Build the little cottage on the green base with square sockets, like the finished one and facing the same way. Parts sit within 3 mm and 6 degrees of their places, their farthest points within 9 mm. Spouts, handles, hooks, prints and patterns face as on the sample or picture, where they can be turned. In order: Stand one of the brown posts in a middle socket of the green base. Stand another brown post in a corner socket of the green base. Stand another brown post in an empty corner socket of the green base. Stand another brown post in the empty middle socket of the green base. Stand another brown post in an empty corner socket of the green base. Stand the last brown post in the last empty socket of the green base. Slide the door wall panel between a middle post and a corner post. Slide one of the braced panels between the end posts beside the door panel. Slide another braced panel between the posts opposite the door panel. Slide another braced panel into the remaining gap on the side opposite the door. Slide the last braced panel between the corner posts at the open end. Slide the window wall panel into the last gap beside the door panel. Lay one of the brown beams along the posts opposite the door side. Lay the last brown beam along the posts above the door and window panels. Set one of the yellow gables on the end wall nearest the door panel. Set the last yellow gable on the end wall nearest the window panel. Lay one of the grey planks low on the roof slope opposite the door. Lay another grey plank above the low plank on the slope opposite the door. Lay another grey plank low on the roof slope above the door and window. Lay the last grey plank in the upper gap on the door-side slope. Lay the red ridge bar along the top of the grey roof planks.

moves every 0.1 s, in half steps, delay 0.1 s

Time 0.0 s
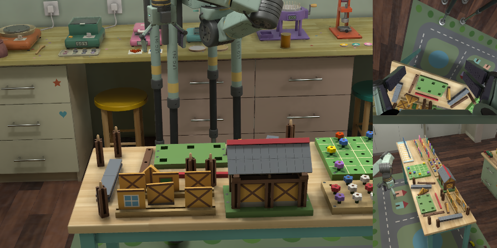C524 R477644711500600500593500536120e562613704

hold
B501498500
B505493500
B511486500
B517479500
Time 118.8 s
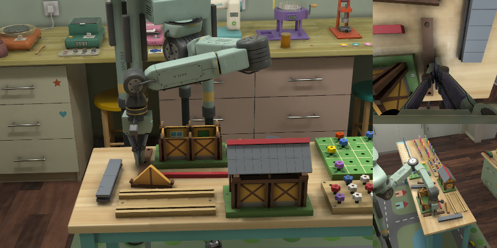C524 R459705633500600500400500507001e546632652

R503476500
R507476500
hold
hold
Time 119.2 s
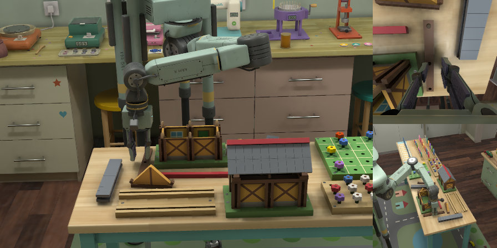C524 R459701633500600500400500507034e547630653

R500500500
hold
R501498498500500500466
R508490499
R514482498500502500500
R516490499
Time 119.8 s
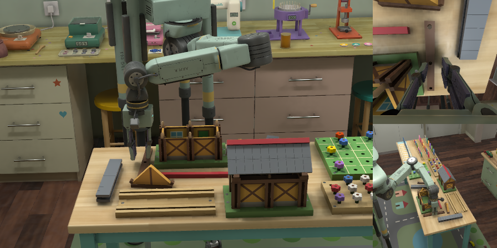C524 R460700633500600500400500507028e548629653

R511504498
R506508499
hold
R500500500
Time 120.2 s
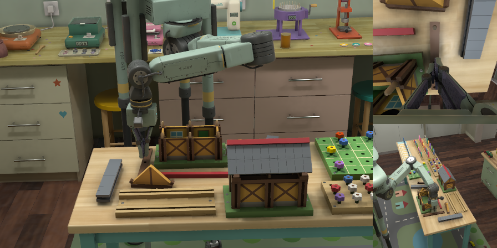C524 R462699632500600500400500508000e550629655

hold
R500502500
R500516500
R500530503
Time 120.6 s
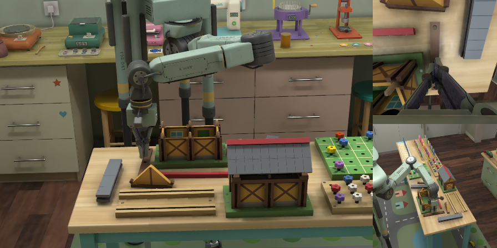C524 R462700632500600500400500508000e550629655

R500532503
R500524500
R496512499
R493504500
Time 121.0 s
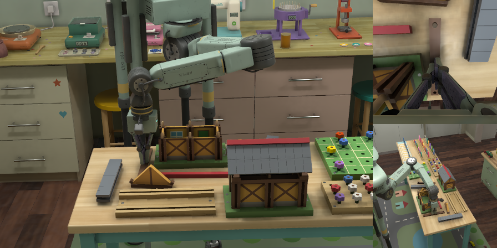C524 R462705632500600500400500508000e550632654

R487504501
R482504502
R482504502
R487502501500500500534
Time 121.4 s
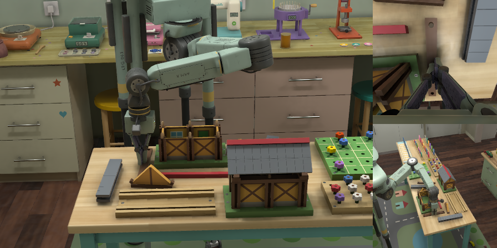C524 R460705633500600500400500508000e547631653

R493494500
R497484500
R503476500
R507476500
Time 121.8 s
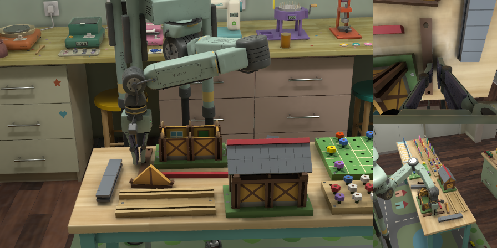C524 R458704633500600500400500508012e546631652

R506484499
hold
hold
hold
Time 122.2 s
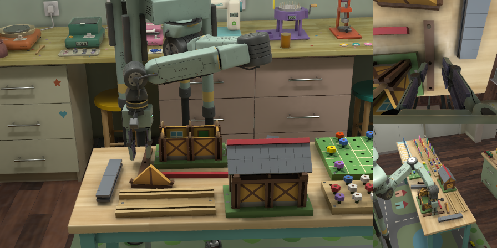C524 R459701633500600500400500508034e547629653

R500484500
R500462497500500500510
R502440490
R506434477
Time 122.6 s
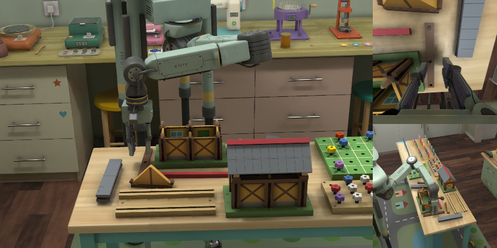C524 R459695632500600500400500508037e547627653

R510454451
R512490435
R509536453e495530487
R504566481
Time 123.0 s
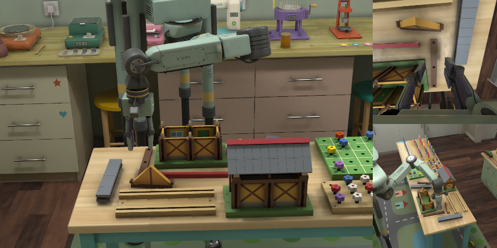C524 R461689622500600500400500508044e546624654

R501566498
R499546502
R499524502
hold
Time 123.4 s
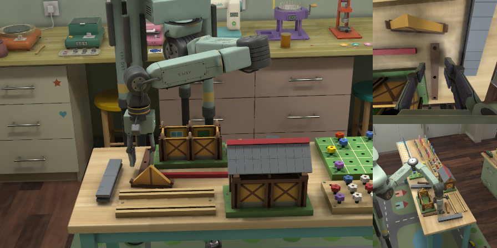C524 R462701621500600500400500508044e546631652

hold
hold
R500512500500498500500
R500524500500498500485
R500528500
